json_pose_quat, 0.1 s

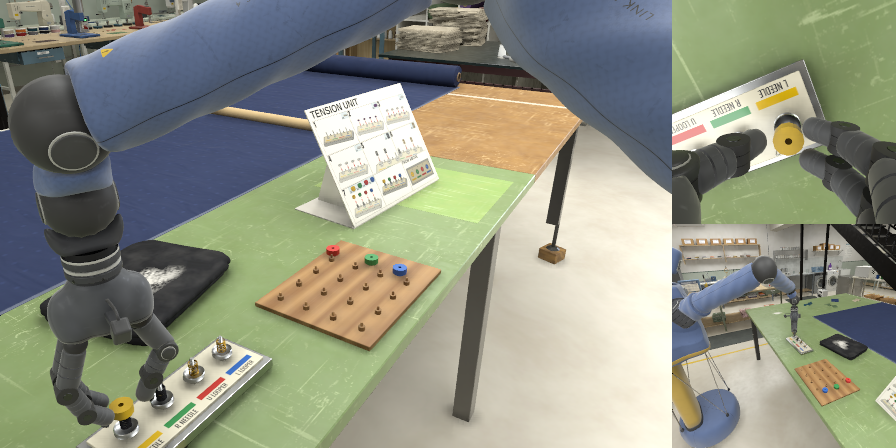R 788 -381 938, -1 0 -100, 60 80 0, 29, tips 0 -27 176, 15 25 178, -15 25 178. Base. Camera 358 16 1422, 31 -85 -43, -94 -35 0
{"arm": {"position": [0.788, -0.381, 0.938], "rotation": [0.003, -0.315, -0.949, 0.001], "gripper": 0.029, "thumb": [0.000, -0.027, 0.176], "index": [0.015, 0.025, 0.178], "middle": [-0.015, 0.025, 0.178]}, "base": [0.000, 0.000, 0.000]}

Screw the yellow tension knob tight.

{"arm": {"position": [0.789, -0.381, 0.938], "rotation": [0.000, -0.128, -0.992, -0.001], "gripper": 0.030, "middle": [-0.015, 0.026, 0.178]}}
